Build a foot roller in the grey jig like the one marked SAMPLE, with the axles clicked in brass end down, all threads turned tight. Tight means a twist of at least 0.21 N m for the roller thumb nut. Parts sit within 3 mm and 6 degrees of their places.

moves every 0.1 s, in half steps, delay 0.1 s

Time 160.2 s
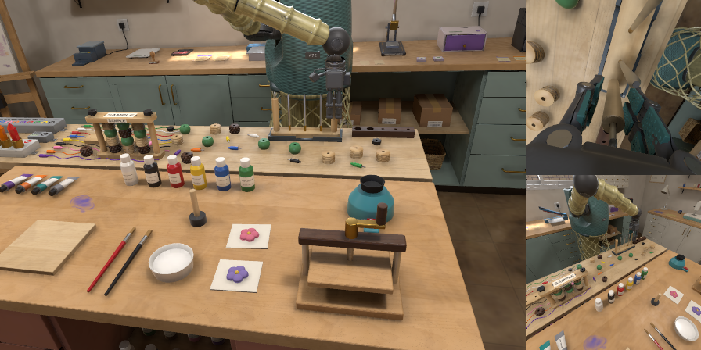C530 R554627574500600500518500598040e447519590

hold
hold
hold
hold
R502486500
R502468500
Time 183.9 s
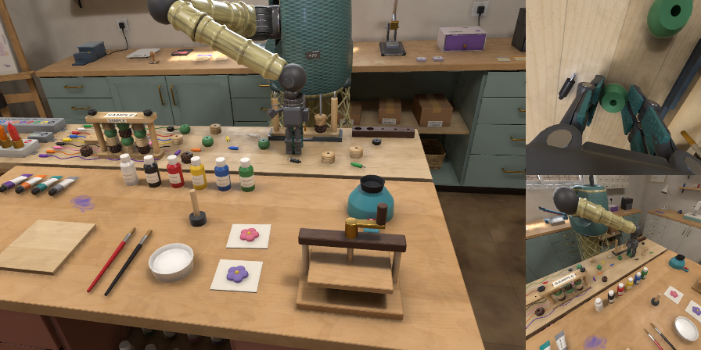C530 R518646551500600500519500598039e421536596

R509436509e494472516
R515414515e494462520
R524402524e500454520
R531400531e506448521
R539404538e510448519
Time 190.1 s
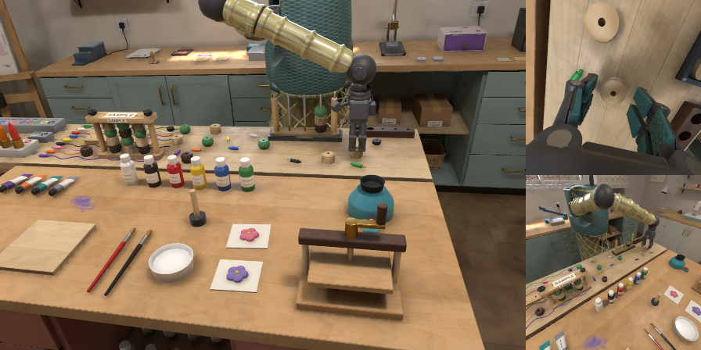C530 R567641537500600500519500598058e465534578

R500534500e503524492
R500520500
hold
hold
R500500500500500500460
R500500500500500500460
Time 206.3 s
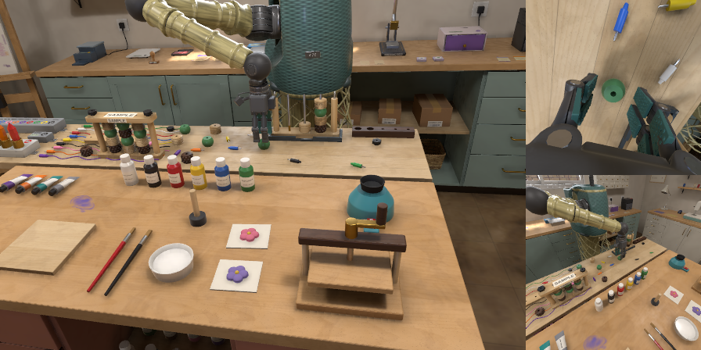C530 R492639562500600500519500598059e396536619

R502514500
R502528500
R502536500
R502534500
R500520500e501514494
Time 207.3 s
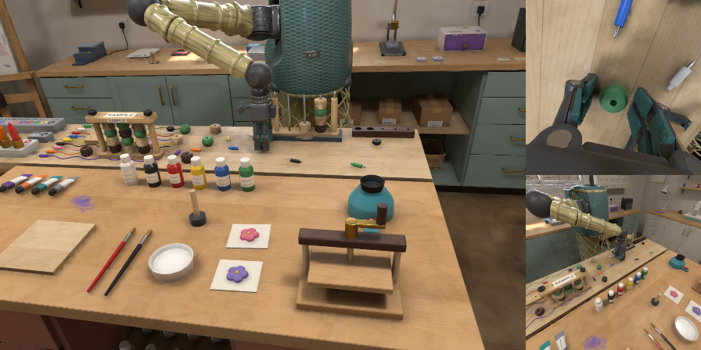C530 R492646562500600500519500598058e397539616

R500498502500500500460
R500500500500500500490
R502500500500500500490
R502500500500500500490
hold
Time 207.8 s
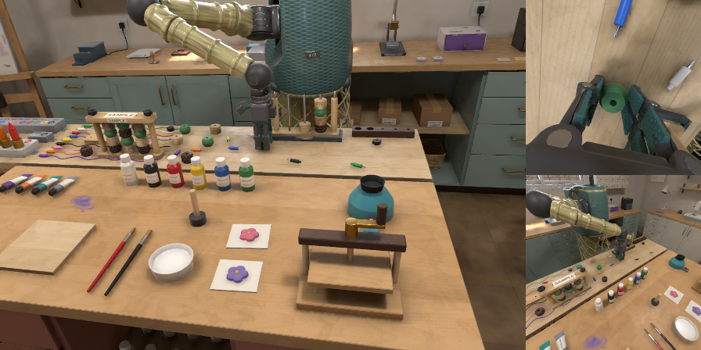C530 R492647562500600500519500598039e397539616

hold
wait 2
R502486500
R502468500
R508442503e499474514
R513420507e498468518
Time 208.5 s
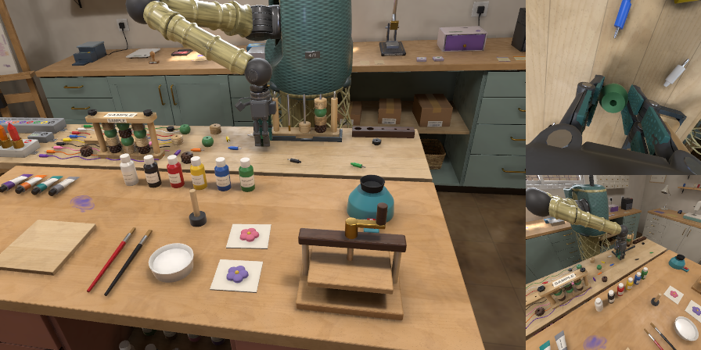C530 R492643562500600500519500598039e397537617

R521406510e502462516
R529402513e509456513
R535404515e515454509
R540406518e520454506
R548410521e526452500
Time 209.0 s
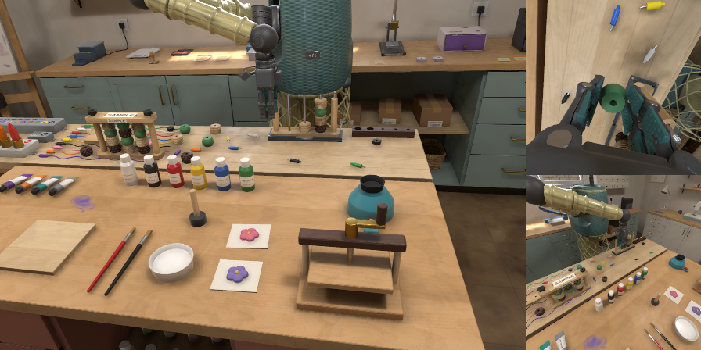C530 R499617566500600499519501598039e398526621

R558420526e533452493
R573440531e544456482
R583460536e555460471
R585478538e559464468
R581488536e557470467
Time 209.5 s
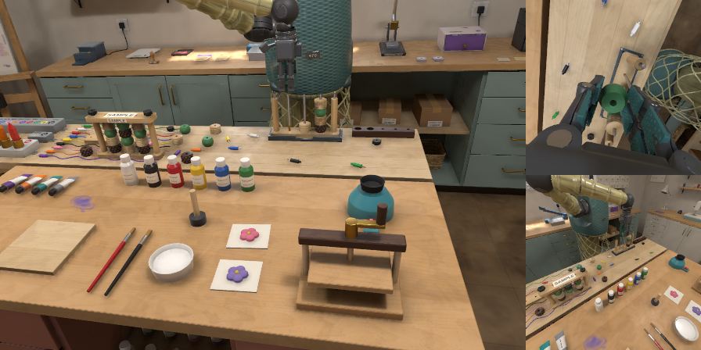C530 R518600574499600500519501598039e408514618

R562496526e545480474
R539498516e528490483
R515500507
R504500502
hold
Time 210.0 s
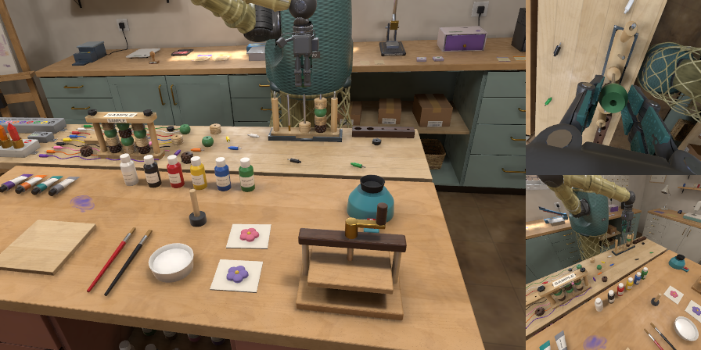C530 R529599579500600500519500598039e419509612

hold
R500512500
R500524500
R500532500
R500532500
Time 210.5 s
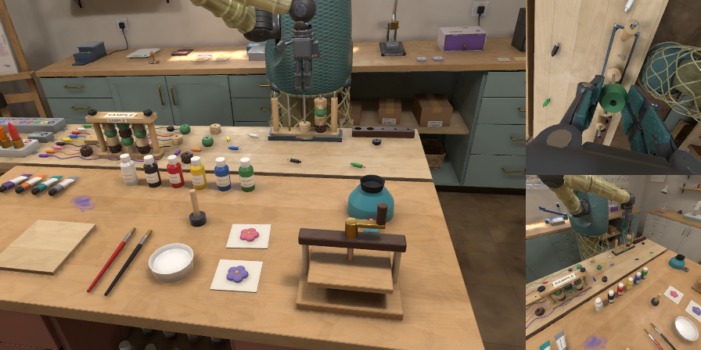C530 R529602579500600500519500598039e419509612

R500528500
R502526500e501514490
R502530500e501518488
R500536500e503518486
R500550500e506520482
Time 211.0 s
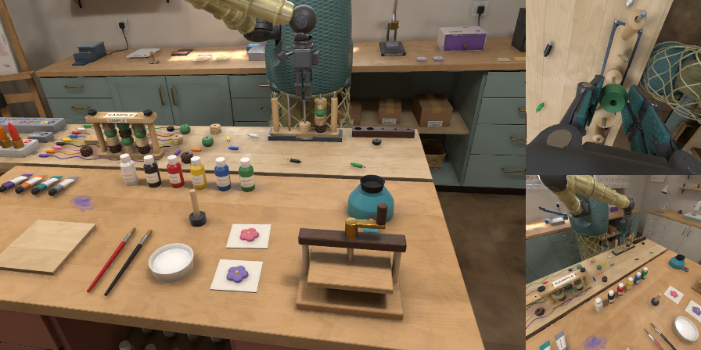C530 R529611579500600500519500598039e420513609

R500566500e508528475
R500574500e511532473
R500572500e510530475
R500554502e510526481
R500534500
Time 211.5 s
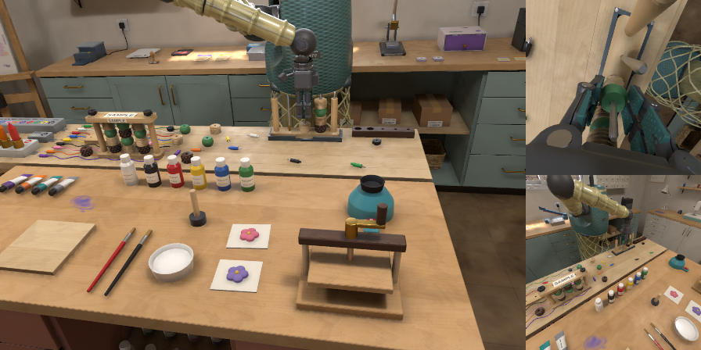C530 R529629579500600500519500598039e422520602

R500516500
R500504500500500500519
hold
hold
hold
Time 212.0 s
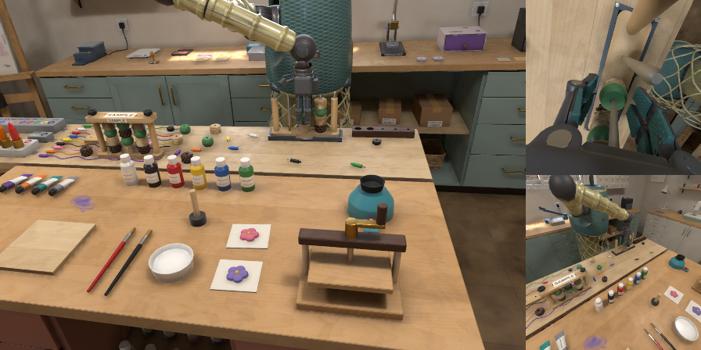C530 R529632579500600500519500598058e423522601

R502500502
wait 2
R500500500
hold
R500498500
R500486500
R500468500
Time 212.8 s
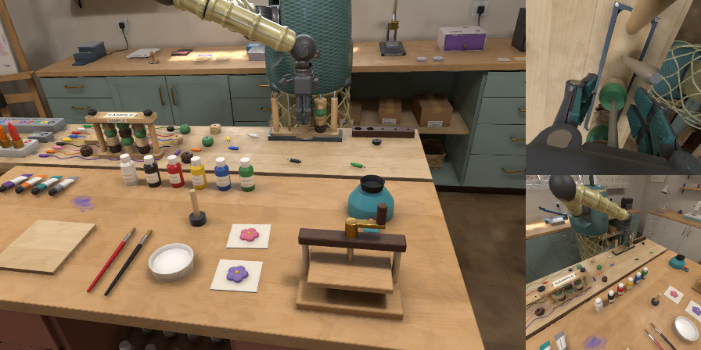C530 R529632579500600500519500598058e423522601

R502440500e490476521
R502418500e485468529
R496404500e482462536
R486402497e476464542
R463422488e461480547
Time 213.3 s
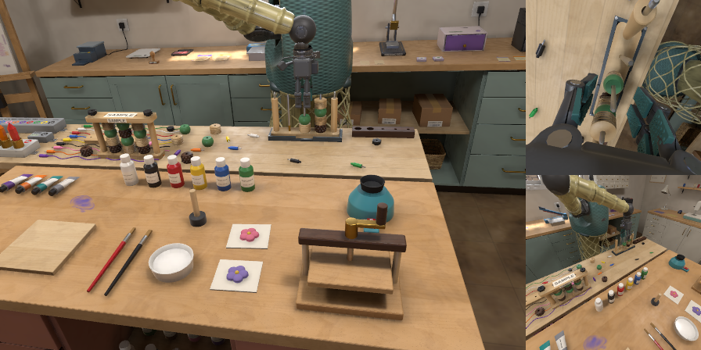C530 R529615579500600500519500598058e420515607

R438448478e445500549
R414474472e433518552
R403488469e429526553
R401500468e433532552
R401508466e437536550
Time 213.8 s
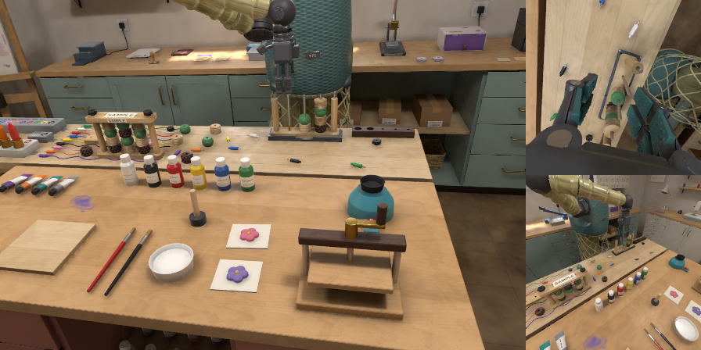C530 R511602573501600500519500598058e404516621

R403522467e443542545
R405532469e448542541
R404540471e454542538
R409542469e458542536
R411544469e463542533
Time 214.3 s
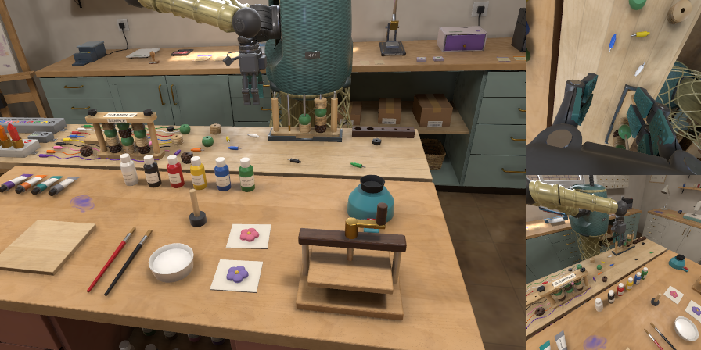C530 R485608565501600500519500598058e389527633

R409546469e465542533
R408548471e469540531
R410548471e473540528
R411546469e475534528
R413546470e480534522
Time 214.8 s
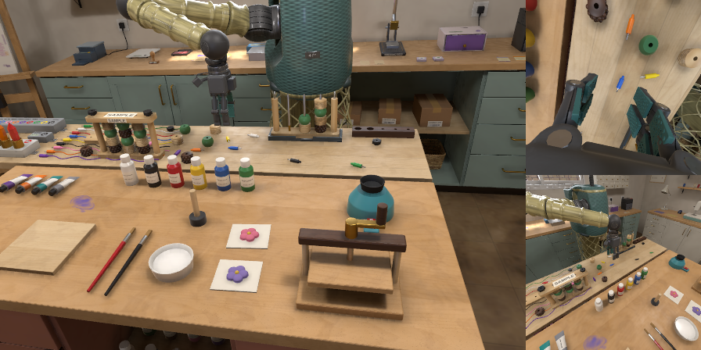C530 R460620556501600500519500598058e379538642

R412546472
R412546472
R416544472
R424542475
R447534483e493520505
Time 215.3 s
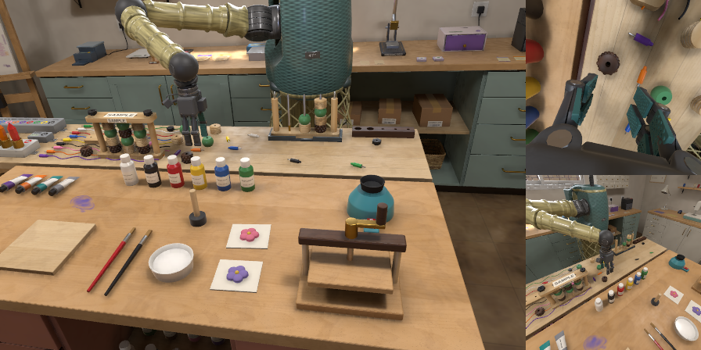C530 R438632549501600500519500598058e375546648

R473524491e496516502
R490512497
hold
hold
hold
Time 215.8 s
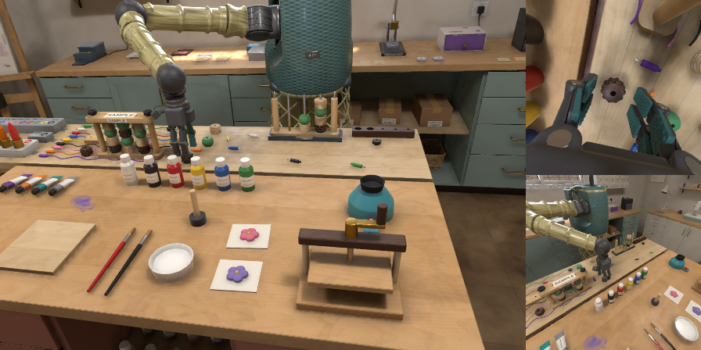C530 R428639546500600500519500598058e374549648

hold
hold
R504498500
hold
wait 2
R500514500
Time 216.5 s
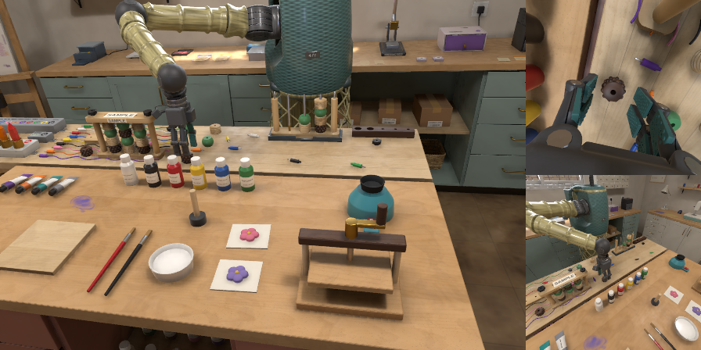C530 R428639546500600500519500598058e374549648

R500530500
R500536500
R500534500
R502520500
hold
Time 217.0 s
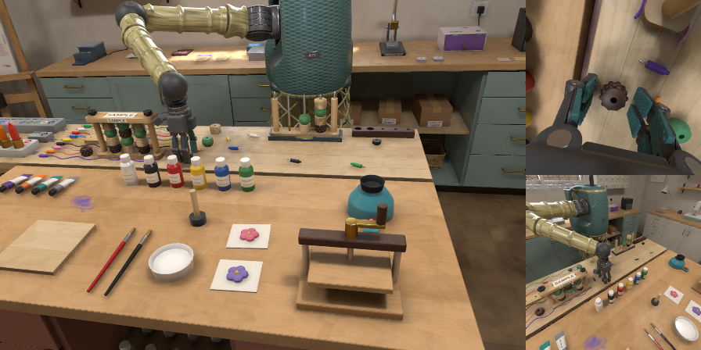C530 R428646545500600500519500598058e374550646

hold
R502498500500500500460
R500498500500500500460
R500500500500500500460
R502500502500500500460
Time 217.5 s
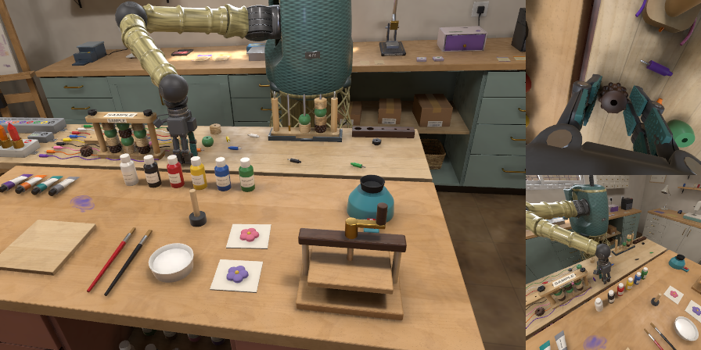C530 R428646545500600500519500598047e374550646

R502500502500500500490
R502500500500500500490
R502500500500500500490
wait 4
R502484500
R506466501
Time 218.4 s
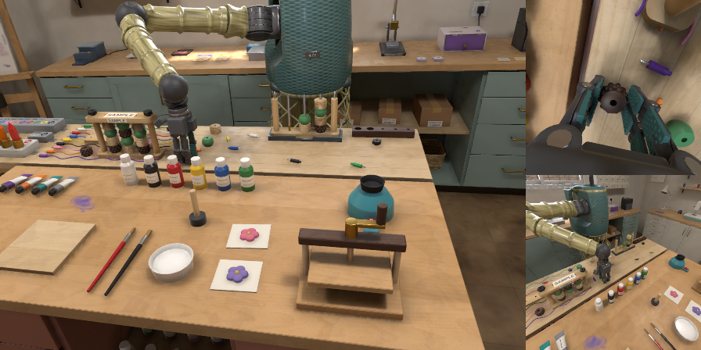C530 R428646546500600500519500598039e374550646

R520440506e499488508
R539424514e501484506
R564428522e506472501
R584440526e513470487
R594450529e516470481
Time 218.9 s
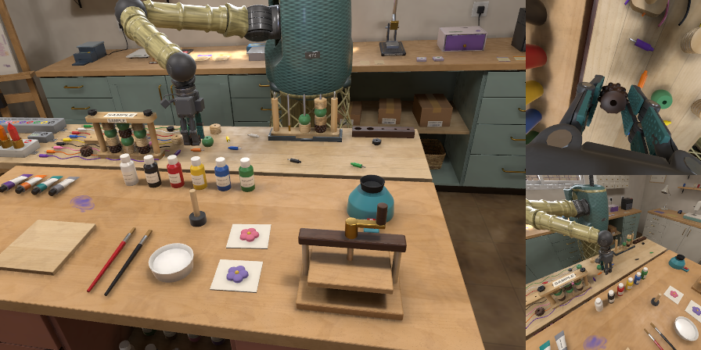C530 R436632548500600499519501598039e374546648

R597456531e518470478
R597456531e523468472
R599456532e527468466
R599456532e529462467
R600456530e533460465
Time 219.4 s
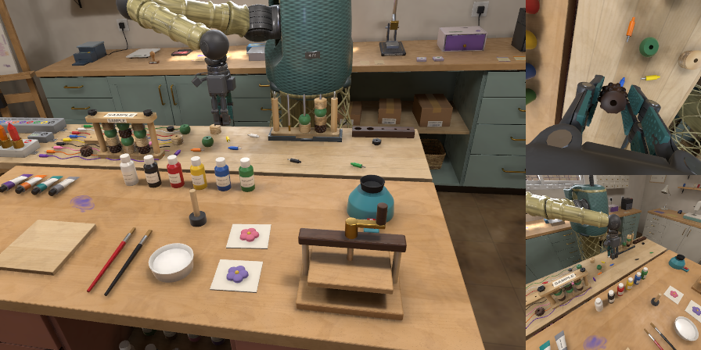C530 R461619557500600500519500598039e380537642

R599458532e540456462
R599462532e542458460
R601462532e544458458
R601464532e550458457
R601468532e555458455
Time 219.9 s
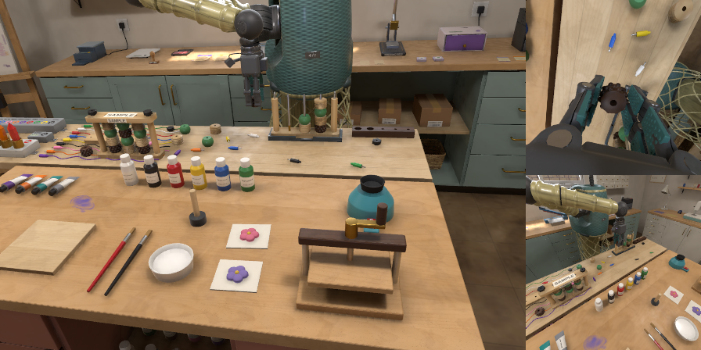C530 R488608566500600500519500598039e391525631

R603472532e561458454
R605474532e565458452
R603478532e569460452
R594484529e566466456
R580490526e558474463
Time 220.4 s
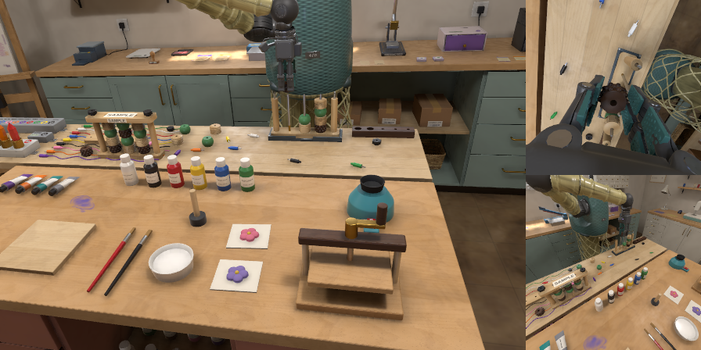C530 R515601575499600500519500598039e408513619

R557494517e543484474
R535496509e526490484
R520498506e515496491
R510500503
hold
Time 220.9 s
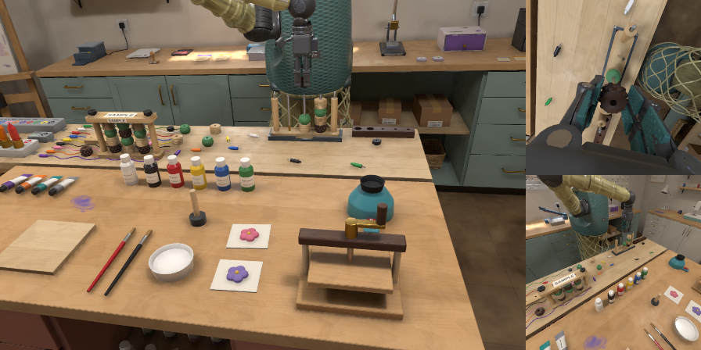C530 R529599579500600500519500598039e418508613

R502500500
hold
hold
R500512500
R500524500
R500532500
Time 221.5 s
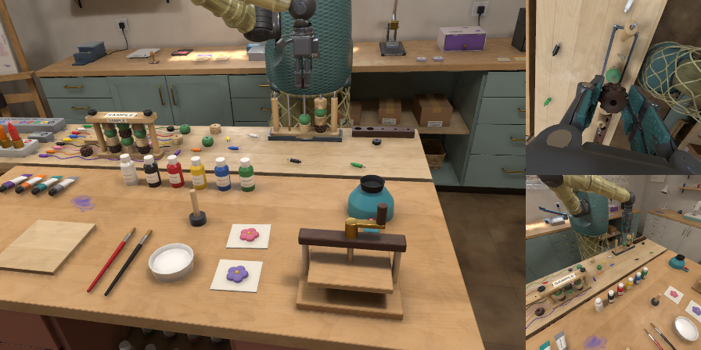C530 R529600579500600500519500598039e419509612

R502532500
R502528500e503514488
R500526500e501516488
R500532500e503516488
R500542500e507518485
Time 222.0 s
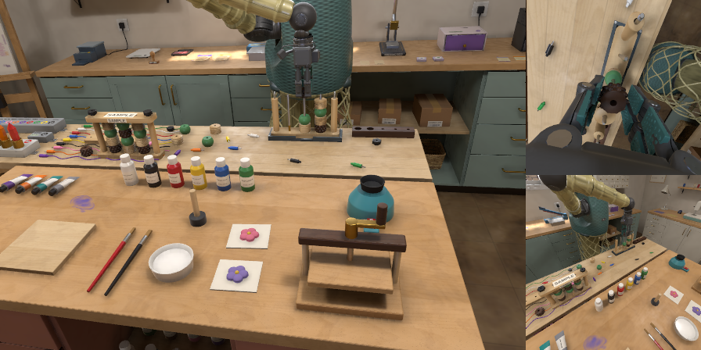C530 R529608579500600500519500598039e420512609

R500556500e508522481
R500566500e508526477
R500556500e510526479
R502536500e505518486
R500518502
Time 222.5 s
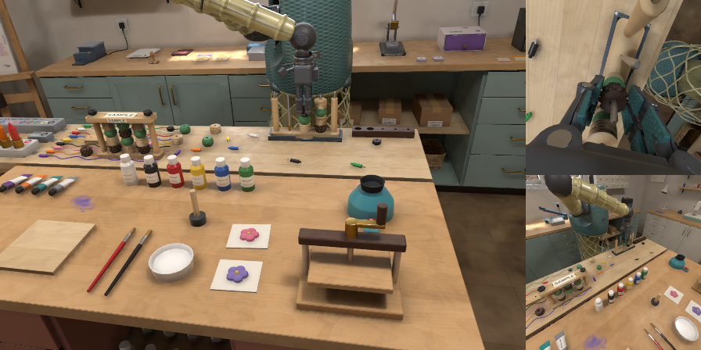C530 R529623579500600500519500598039e422518604

R500506502500500500519
hold
R502498500
hold
hold
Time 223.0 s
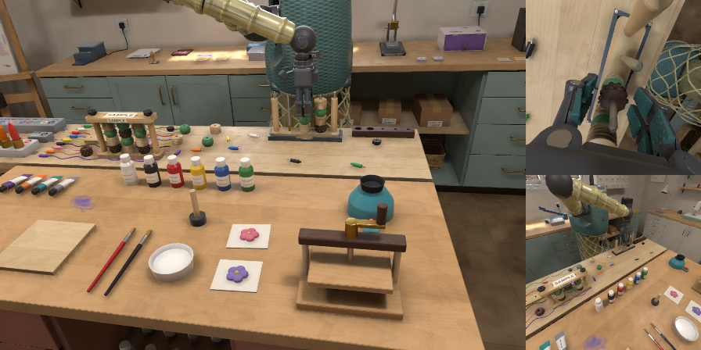C530 R529625579500600500519500598058e422519603

hold
R500486500
R500468500
R500440500e492474521
R496418502e485470531
R477414506e466472545
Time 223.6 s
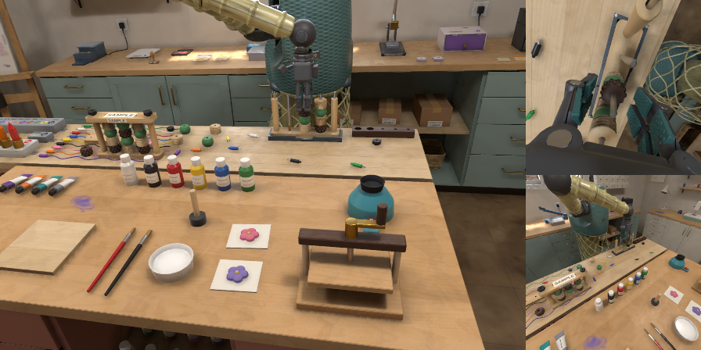C530 R529618579500600500519500598058e421516606

R451428511e446484557
R424452519e427502569
R405476523e414518576
R397494524e410532580
R395504524500500502500e410542582
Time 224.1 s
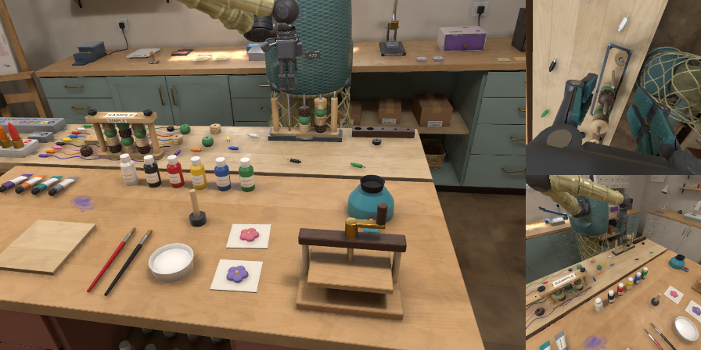C530 R514602583501600500519500598058e404514622

R397518524e416550580
R397524524e422556583
R399530525e426562583
R401536525e432568584
R401540523e437572586
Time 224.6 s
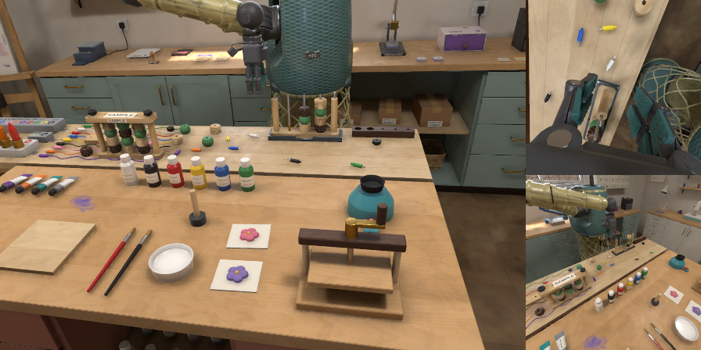C530 R486606589501600500519500598058e381528645

R403544523e443578589
R403544523e449582592
R403542523e459586591
R403542523
R403544523
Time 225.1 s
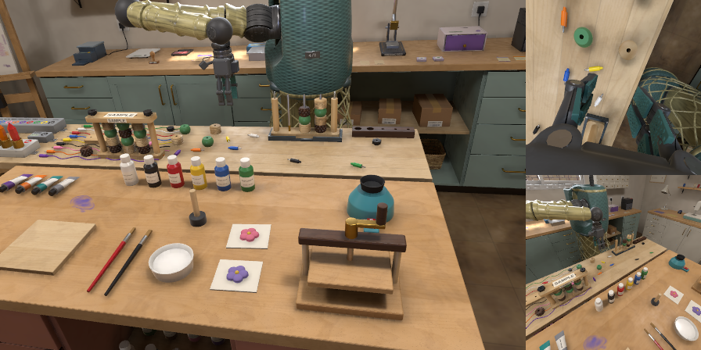C530 R460617595501600500519500598058e366550670

R403544523
R404544521
R403544523
R405542523
R408542521
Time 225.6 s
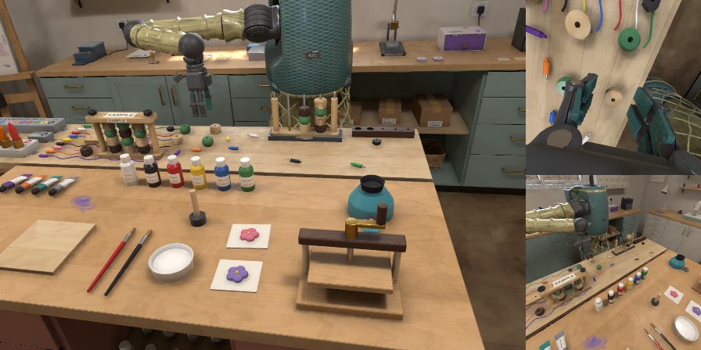C530 R434629601501600500519500598058e361575697

R418540518
R443534513
R467524509
R486514503
R496504500
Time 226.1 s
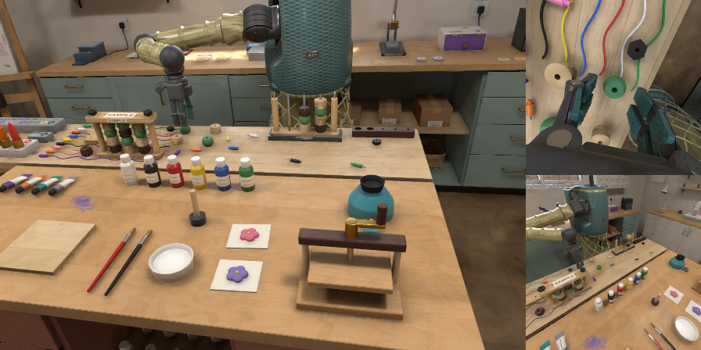C530 R416638605501600500519500598058e363591713

hold
hold
R502514502
R504528502
R504536500
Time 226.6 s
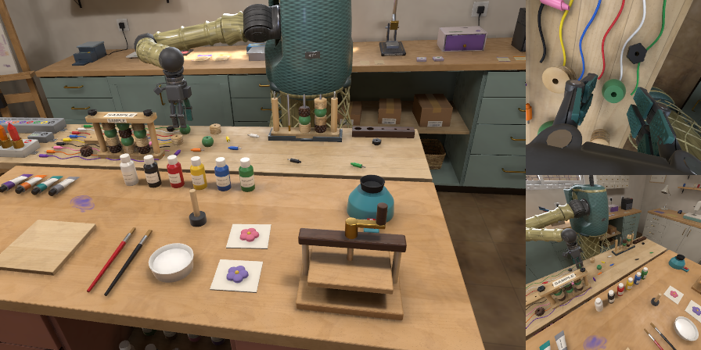C530 R415639605500600500519500598058e363591713

R502532498
R500520500
hold
hold
R502498500500500500460
